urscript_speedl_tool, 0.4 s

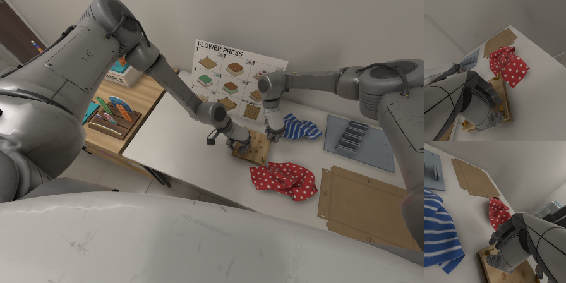R 263 667 392, -1 100 1, 31 1 -95, 19, tips 16 33 134, 26 69 136, 6 69 135, -10 43 71. L 105 667 321, 0 100 -1, -99 0 12, 19, tips 16 -33 134, 26 -69 136, 7 -69 135, -11 -44 71. Base. Camera 736, 0 88 47, 100 0 0

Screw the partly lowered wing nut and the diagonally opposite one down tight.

speedl(in_tool([0.003, 0.005, 0.004, -0.01, 0.00, -1.92]), a=5) # right
rq_move(206) # right
set_thumb([0.000, 0.000, 0.000]) # right
set_index([0.000, 0.000, 0.000]) # right
set_middle([0.000, 0.000, 0.000]) # right
set_ring([0.000, 0.000, 0.000]) # right
speedl(in_tool([-0.002, 0.001, 0.003, 0.01, -0.03, -1.97]), a=5) # left
rq_move(209) # left
set_thumb([0.000, 0.000, 0.000]) # left
set_index([0.000, 0.000, 0.000]) # left
set_middle([0.000, 0.000, 0.000]) # left
set_ring([0.000, 0.000, 0.000]) # left
set_base([0.000, 0.000, 0.000])
